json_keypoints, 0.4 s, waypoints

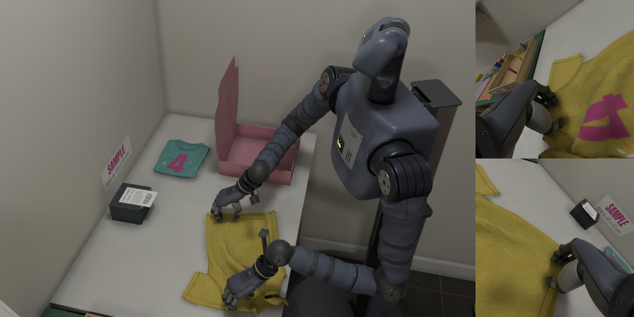R 440 -156 16, 0 1 -100, 99 -16 0, 32, tips 14 23 125, 21 70 125, 4 70 125, -13 71 122, -28 73 109. L 460 168 16, 1 0 -100, -100 -2 -1, 32, tips 15 -23 124, 21 -70 125, 4 -70 125, -13 -71 122, -27 -73 109. Base. Camera 639 1026 1264, -15 -76 -63, -98 19 0
{"right": {"points": [439.6, -157.2, 135.9, 414.3, -152.1, 15.9, 465.4, -160.4, 15.9], "thumb": [14.5, 23.3, 124.5], "index": [21.1, 70.2, 125.4], "middle": [4.1, 70.0, 125.2], "ring": [-12.6, 70.6, 121.9], "little": [-27.6, 72.8, 109.0]}, "left": {"points": [459.5, 168.4, 135.8, 434.4, 167.3, 15.6, 486.1, 168.4, 15.9], "thumb": [15.0, -23.4, 124.2], "index": [20.9, -70.0, 125.1], "middle": [3.9, -70.1, 125.2], "ring": [-12.7, -71.1, 121.9], "little": [-27.5, -73.1, 109.2]}, "base": [0.0, 0.0, 0.000]}

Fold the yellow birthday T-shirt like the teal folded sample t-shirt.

{"right": {"points": [440.2, -157.1, 131.8, 419.5, -153.0, 11.9, 460.1, -159.7, 11.7], "thumb": [14.6, 28.7, 124.5], "index": [21.1, 65.3, 125.4], "middle": [4.1, 65.0, 125.3], "ring": [-12.6, 63.4, 121.9], "little": [-27.6, 66.8, 109.0]}, "left": {"points": [460.3, 168.4, 131.7, 439.4, 167.4, 11.8, 481.2, 168.3, 11.7], "thumb": [15.0, -28.2, 124.2], "index": [20.9, -65.9, 125.1], "middle": [3.9, -64.1, 125.1], "ring": [-12.6, -63.9, 122.0], "little": [-27.5, -67.1, 109.3]}, "base": [-0.2, 0.0, 0.000]}
